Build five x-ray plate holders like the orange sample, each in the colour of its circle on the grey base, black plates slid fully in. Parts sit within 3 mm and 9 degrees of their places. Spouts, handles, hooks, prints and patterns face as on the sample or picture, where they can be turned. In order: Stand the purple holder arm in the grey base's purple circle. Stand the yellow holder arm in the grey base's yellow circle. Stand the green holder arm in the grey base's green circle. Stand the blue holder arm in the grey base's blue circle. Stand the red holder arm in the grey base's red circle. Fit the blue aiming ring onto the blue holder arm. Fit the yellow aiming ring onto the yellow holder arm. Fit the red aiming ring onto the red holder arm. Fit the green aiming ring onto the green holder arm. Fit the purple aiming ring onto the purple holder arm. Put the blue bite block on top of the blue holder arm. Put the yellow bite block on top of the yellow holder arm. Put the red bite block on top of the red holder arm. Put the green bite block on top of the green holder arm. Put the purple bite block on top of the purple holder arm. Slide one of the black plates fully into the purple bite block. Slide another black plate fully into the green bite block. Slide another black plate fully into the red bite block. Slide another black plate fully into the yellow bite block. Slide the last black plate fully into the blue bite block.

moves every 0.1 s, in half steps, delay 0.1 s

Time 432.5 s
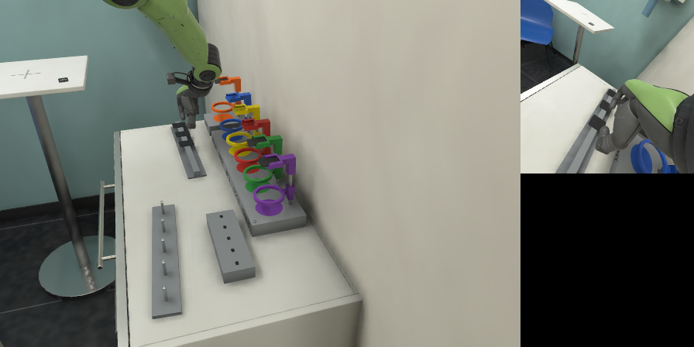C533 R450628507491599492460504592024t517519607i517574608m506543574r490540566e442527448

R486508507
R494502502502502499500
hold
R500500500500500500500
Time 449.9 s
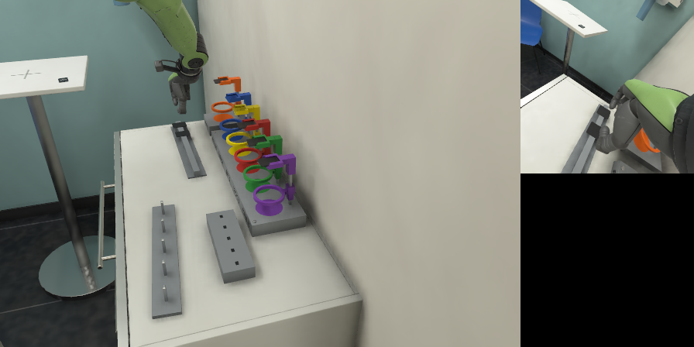C533 R444626523492600496463501593024t517520607i517574607m506543575r490540566e440525456

R500550503e502544499
R501548504e500544500
R501548504e500544500
R501540504e500542503
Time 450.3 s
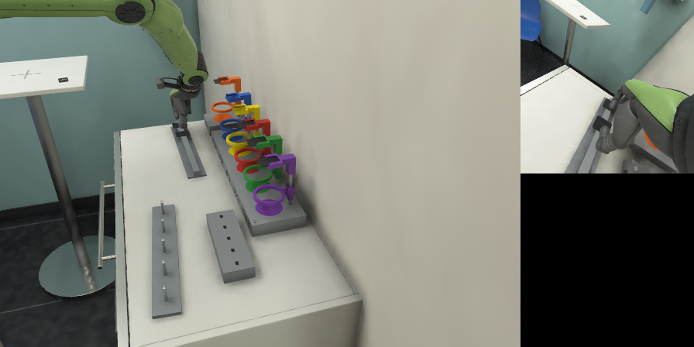C533 R443636523493600496463501593024t517520607i517574607m506543575r490540566e440536456

R501528504e498534504
R501512502
hold
hold
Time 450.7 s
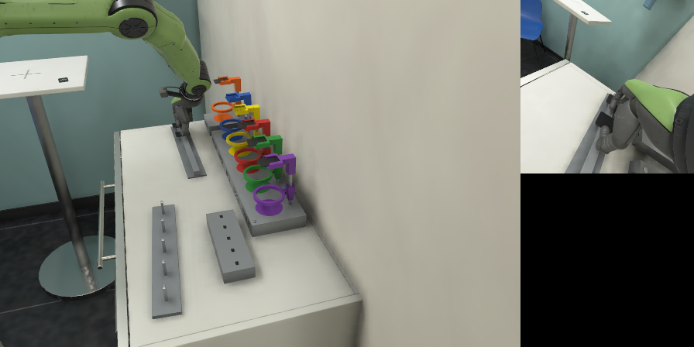C533 R444641524492600495462501593024t517520607i517574607m506543575r490540566e440543457

hold
hold
hold
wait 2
R497502502502502499500
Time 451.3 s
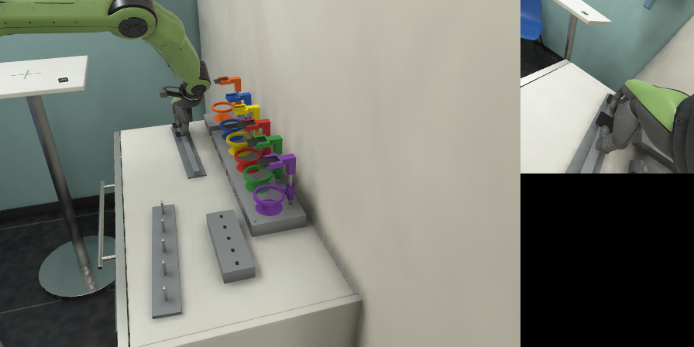C533 R444641523492600495462501593024t517520607i517574607m506543575r490540566e440543457

R496506505504504495500
R496510505504504492500
R497514502504506492500
R498514501504506492500
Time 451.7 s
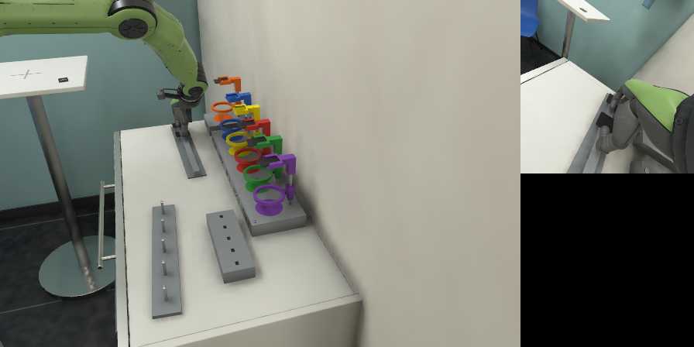C533 R443643524495600497464501593024t517520607i517574607m506543575r490540566e440543456

R498510501503504493500
R498504501502502496500
hold
hold
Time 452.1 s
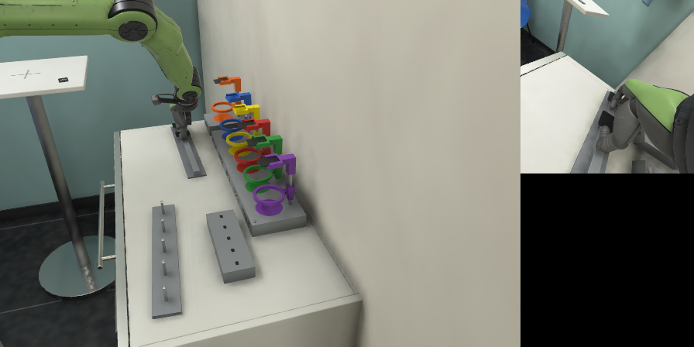C533 R443645525499600500468500595024t517520606i517574607m506543575r490540566e441544455

Rt500504500i500496501
hold
Rt500505500i500495500
Ri500495500
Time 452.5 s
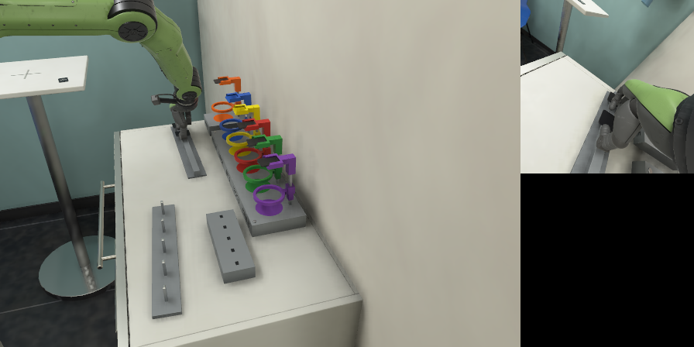C533 R443645525499600500468500595019t517523606i517570608m506543575r490540566e441544455

Ri500495500
Rt501502500i501495500
Rt500498500i500499500
Rt500501499i500498499m500500498r500500499
Rt500504498i501496498m500500497r500500497
Ri501496498m500500497
